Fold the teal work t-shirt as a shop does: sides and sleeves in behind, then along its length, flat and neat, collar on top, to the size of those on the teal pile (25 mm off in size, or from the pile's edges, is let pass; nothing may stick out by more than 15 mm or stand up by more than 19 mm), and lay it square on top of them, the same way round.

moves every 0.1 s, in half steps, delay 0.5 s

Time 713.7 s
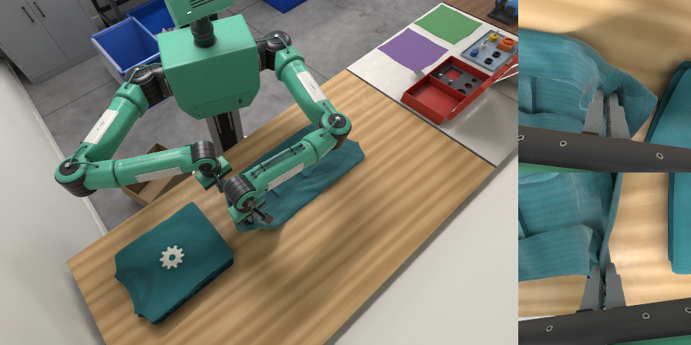C559 R446737381506600505423508437004e351683366 L474739350507600505423508437005e541695407

R534480530498500504500 L529482526498500504500
R530482528498500504500 L525486525498500504500
R527486526496500504500 L523490521498500504500
R521490519 L517492517498500502500
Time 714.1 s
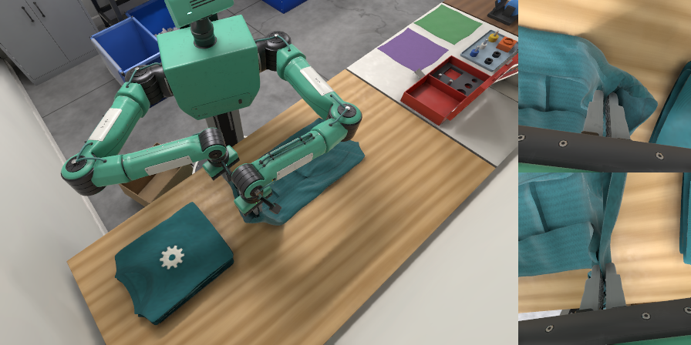C559 R453731387505600504423507437004e360679364 L479734355504600503423505437005e549690411

R513492515 L511494513
R506494508
L500498504
hold
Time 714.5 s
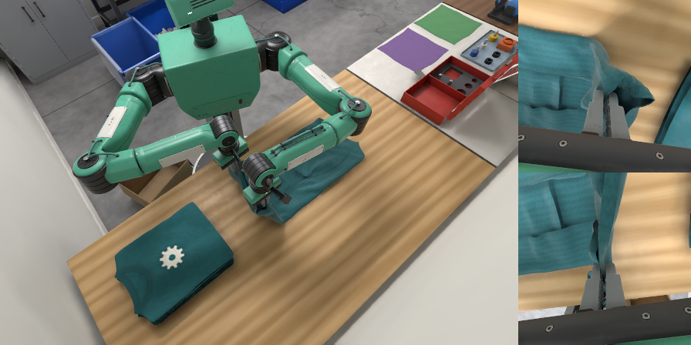C559 R460727393502600502423502437004e371674363 L485731360501600501423502437005e556689416

hold
hold
hold
R498500502 L498498502
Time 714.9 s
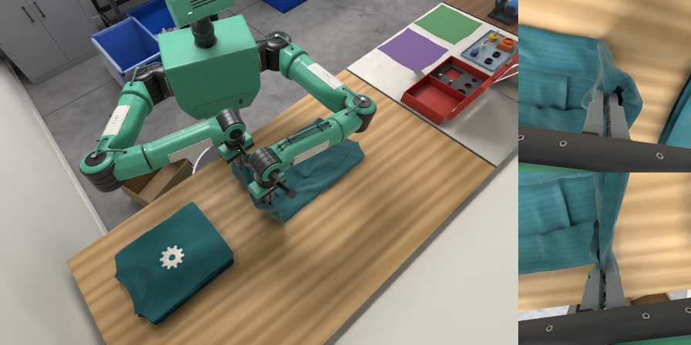C559 R463725396501600500423501437004e376673363 L488730362500600500423500437005e560690418

L496498500498500502500
hold
L500498502500500500500
hold
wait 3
